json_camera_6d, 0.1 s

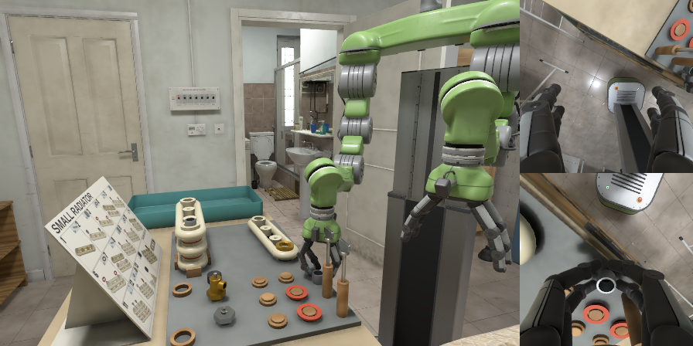R 159 256 794, 2 98 21, 85 10 -52, 5, tips 18 -13 144, 18 8 143, -18 21 146, -18 -22 146. L 344 129 543, 2 98 21, -64 -15 76, 126, tips 18 74 147, 18 -74 147, -18 -74 147, -18 74 147. Base. Camera 458, -2 -98 -21
{"right": {"position": [0.159, 0.256, 0.794], "rotation": [0.524, -0.192, 0.830, 0.852, 0.096, -0.515], "gripper": 0.005, "thumb": [0.018, -0.013, 0.144], "index": [0.018, 0.008, 0.143], "middle": [-0.018, 0.021, 0.146], "ring": [-0.018, -0.022, 0.146]}, "left": {"position": [0.344, 0.129, 0.543], "rotation": [-0.770, 0.151, -0.620, -0.638, -0.149, 0.755], "gripper": 0.126, "thumb": [0.018, 0.074, 0.147], "index": [0.018, -0.074, 0.147], "middle": [-0.018, -0.074, 0.147], "ring": [-0.018, 0.074, 0.147]}, "base": [0.000, 0.000, 0.000]}

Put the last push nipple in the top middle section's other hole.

{"right": {"position": [0.157, 0.250, 0.794], "rotation": [0.524, -0.192, 0.830, 0.852, 0.096, -0.515], "gripper": 0.005, "thumb": [0.018, -0.012, 0.143], "index": [0.018, 0.008, 0.143], "middle": [-0.018, 0.009, 0.142], "ring": [-0.018, -0.010, 0.142]}, "left": {"position": [0.344, 0.129, 0.543], "rotation": [-0.770, 0.150, -0.620, -0.638, -0.148, 0.756], "gripper": 0.126, "thumb": [0.018, 0.074, 0.147], "index": [0.018, -0.074, 0.147], "middle": [-0.018, -0.074, 0.147], "ring": [-0.018, 0.074, 0.147]}, "base": [0.000, 0.000, 0.000]}
